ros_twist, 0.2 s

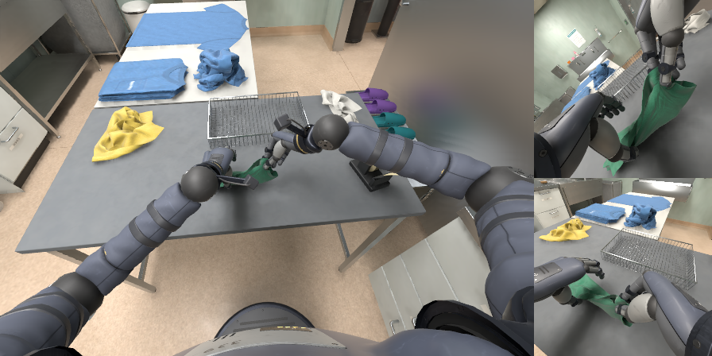R 525 -46 947, -17 51 -84, 98 14 -11, 0, tips 14 39 125, 20 53 126, 4 50 125, -13 47 122, -27 49 109. L 540 60 903, 27 -5 -96, -95 16 -28, 72, tips 15 -3 124, 21 -90 125, 4 -90 125, -13 -91 122, -28 -93 108. Base. Head -6 54. Camera 123 -8 1438, 58 -6 -81, -10 -99 0

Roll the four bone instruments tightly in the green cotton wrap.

right_twist: {linear: {x: 0.002, y: -0.001, z: 0.002}, angular: {x: 0.00, y: 0.00, z: 0.00}}
right_gripper: {position: 0.000}
right_thumb: {thumb_x: 0.000, thumb_y: 0.000, thumb_z: 0.000}
right_index: {index_x: 0.000, index_y: 0.000, index_z: 0.000}
right_middle: {middle_x: 0.000, middle_y: 0.000, middle_z: 0.000}
right_ring: {ring_x: 0.000, ring_y: 0.000, ring_z: 0.000}
right_little: {little_x: 0.000, little_y: 0.000, little_z: 0.000}
left_twist: {linear: {x: 0.002, y: -0.001, z: -0.004}, angular: {x: 0.00, y: 0.00, z: 0.00}}
left_gripper: {position: 0.073}
left_thumb: {thumb_x: 0.000, thumb_y: 0.005, thumb_z: 0.000}
left_index: {index_x: 0.000, index_y: -0.005, index_z: 0.000}
left_middle: {middle_x: 0.000, middle_y: 0.000, middle_z: 0.000}
left_ring: {ring_x: 0.000, ring_y: -0.005, ring_z: 0.000}
left_little: {little_x: 0.000, little_y: 0.000, little_z: 0.000}
cmd_vel: {linear: {x: 0.000, y: 0.000}, angular: {z: 0.00}}
head: {pan: 0.00, tilt: 0.00}
